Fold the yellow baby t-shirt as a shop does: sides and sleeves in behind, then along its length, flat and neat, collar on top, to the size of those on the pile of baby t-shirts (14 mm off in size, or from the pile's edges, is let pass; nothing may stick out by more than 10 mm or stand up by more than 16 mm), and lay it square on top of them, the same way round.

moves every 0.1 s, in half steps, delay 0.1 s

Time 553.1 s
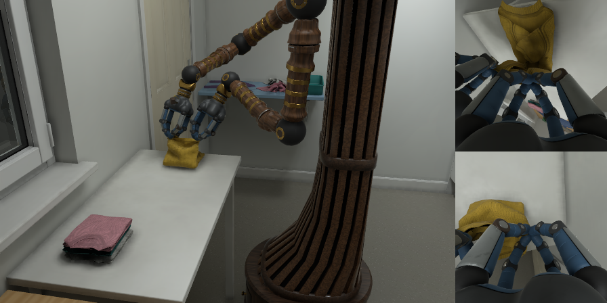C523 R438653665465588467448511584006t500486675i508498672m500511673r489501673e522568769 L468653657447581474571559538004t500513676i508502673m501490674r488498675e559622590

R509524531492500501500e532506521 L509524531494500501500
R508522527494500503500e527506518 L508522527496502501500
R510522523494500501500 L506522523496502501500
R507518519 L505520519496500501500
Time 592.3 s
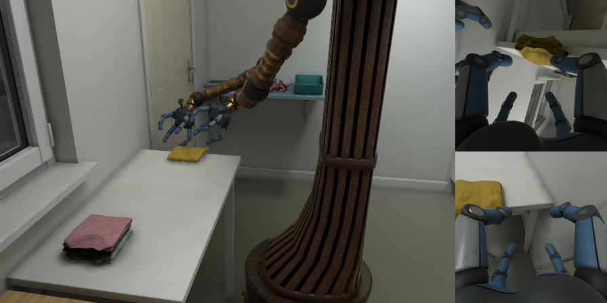C523 R431674720458546421444555562109t500436679i564500679m500564679r436500679e554595764 L470661701430540441558580485110t500565679i564500679m500436679r436500679e532597644

L502538500
L502542498
L501540496
L503536493
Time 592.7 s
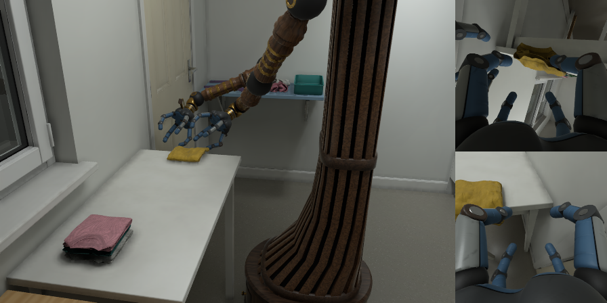C523 R431674720458546421444555562109t500436679i564500679m500564679r436500679e554595764 L470669701429538441556581484110t500565679i564500679m500436679r436500679e535592652

L501528492
L501512494
hold
L501498496
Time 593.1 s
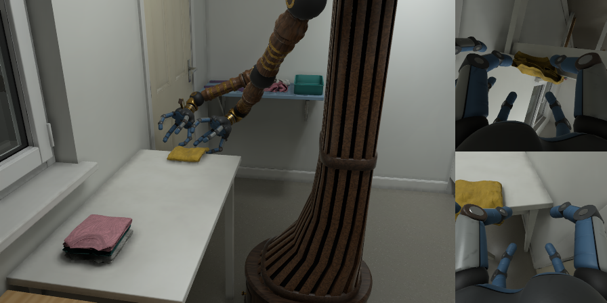C523 R431674720458546421444555562109t500436679i564500679m500564679r436500679e554595764 L470675701429538441557581484110t500565679i564500679m500436679r436500679e539586659

hold
hold
hold
hold
L503496493
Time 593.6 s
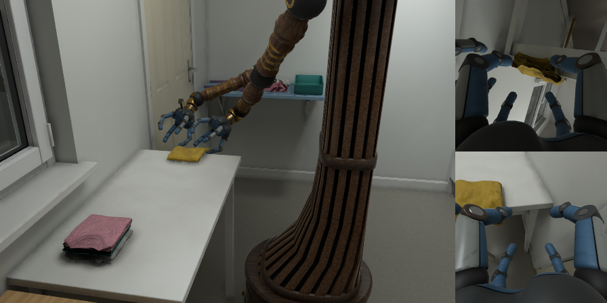C523 R431674720458546421444555562109t500436679i564500679m500564679r436500679e554595764 L469675701429539441557581485110t500565679i564500679m500436679r436500679e539586659

R501498494 L503496491 B500498500
R500498490 L500496488 B500497500
R500498490 L500494486 B500495500
R500498488 L499496482 B500494500
